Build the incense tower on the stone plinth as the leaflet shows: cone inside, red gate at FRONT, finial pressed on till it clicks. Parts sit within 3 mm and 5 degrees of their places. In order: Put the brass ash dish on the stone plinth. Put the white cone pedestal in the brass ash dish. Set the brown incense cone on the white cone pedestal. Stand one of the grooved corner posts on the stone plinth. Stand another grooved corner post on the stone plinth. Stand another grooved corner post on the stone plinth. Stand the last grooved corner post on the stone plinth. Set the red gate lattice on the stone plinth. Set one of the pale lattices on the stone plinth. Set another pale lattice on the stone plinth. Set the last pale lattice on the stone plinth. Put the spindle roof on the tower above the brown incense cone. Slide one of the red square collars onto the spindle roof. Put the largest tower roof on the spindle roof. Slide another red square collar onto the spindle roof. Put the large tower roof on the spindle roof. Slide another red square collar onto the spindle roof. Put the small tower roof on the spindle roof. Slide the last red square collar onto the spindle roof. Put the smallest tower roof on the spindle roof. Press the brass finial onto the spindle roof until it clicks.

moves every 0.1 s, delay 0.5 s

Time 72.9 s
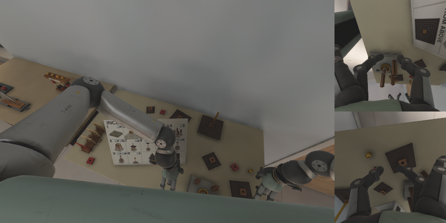C555 R607681269499600499462499407030t500475645i523601631m500523646r477600631e643556229 L503678279515599493539500592030t500525645i523398629m500477647r477397629e435577321

hold
hold
L499500499 B500500499
B497498493
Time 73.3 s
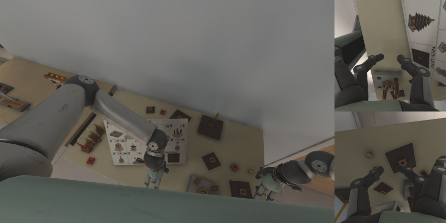C555 R607681269499600499462499407030t500475645i523601631m500523646r477600631e643556230 L486681282501600499540500592030t500525645i523398629m500477647r477397629e431576321

B491495480
B484493465
B478490452
B474488442
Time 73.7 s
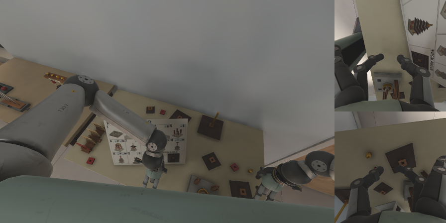C555 R607681269499600499462499407030t500475645i523601631m500523646r477600631e642556229 L485681283500600500540500592030t500525645i523398629m500477647r477397629e431576321

B470486435
B468486430
B468486429
B468486429
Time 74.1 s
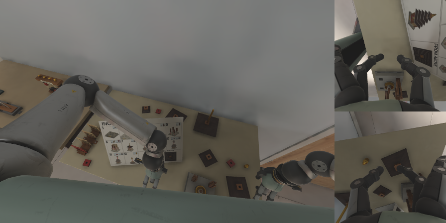C555 R607681268500600499462499407030t500475645i523601631m500523646r477600631e643556227 L485681281501600500540500592030t500525645i523398629m500477647r477397629e432576319

B470487434
B474488442
B479490452
B484492464
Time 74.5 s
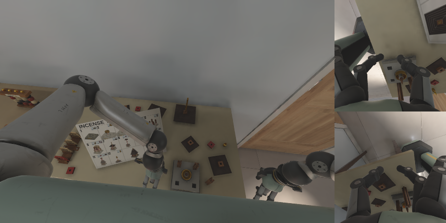C555 R606682268499600499462499407030t500475645i523601631m500523646r477600631e642556229 L485681282500600500540500592030t500525645i523398629m500477647r477397629e431576321

B490496478
hold
hold
hold
